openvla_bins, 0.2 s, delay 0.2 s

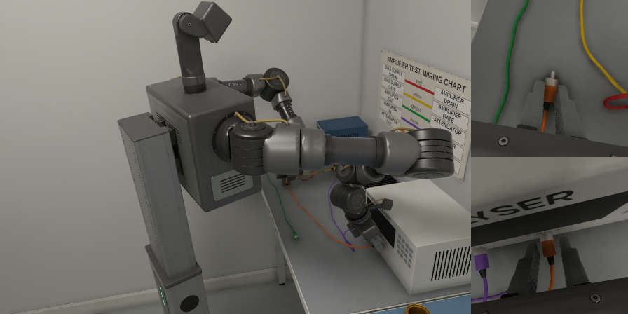R 426 262 1118, 55 71 43, 13 44 -89, 26. L 215 106 1573, 0 58 81, 97 -19 14, 14. Base. Camera 836, -11 -89 -45

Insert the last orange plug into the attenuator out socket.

121 116 122 129 132 130 59 129 117 117 129 133 131 0 128 128 128
